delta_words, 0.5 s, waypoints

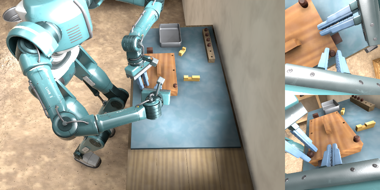R 26 887 768, 14 45 88, 99 0 -15, 3. L -36 886 783, 19 97 -17, -67 0 -75, 20. Base. Camera 1756, -4 77 63, 100 5 0

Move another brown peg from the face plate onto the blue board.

R left 2 down 13 near 1 tipnear 1 tipleft 1 open 4 L right 1 up 7 near 1 tipaway 0 close 12 B500500500
